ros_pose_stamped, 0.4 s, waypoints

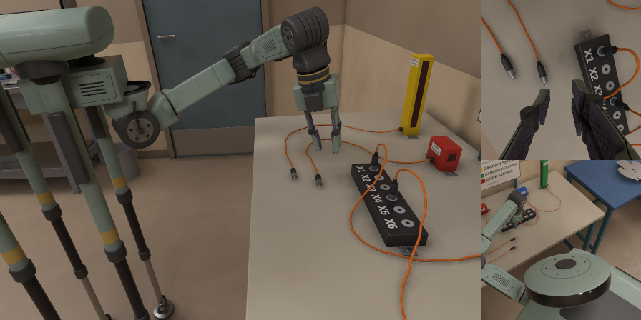R 660 -282 125, 23 -3 -97, 78 -59 20, 29. Base. Camera 345 -847 437, 17 86 -48, 97 -24 -9
pose: {position: {x: 0.6597, y: -0.2819, z: 0.1247}, orientation: {x: 0.887, y: 0.448, z: 0.095, w: 0.063}}
gripper: {position: 0.0289}
base: {forward: 0.0000, left: 0.0000, turn_left: 0.000}

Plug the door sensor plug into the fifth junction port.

pose: {position: {x: 0.6613, y: -0.2464, z: 0.0822}, orientation: {x: 0.823, y: 0.555, z: -0.098, w: 0.075}}
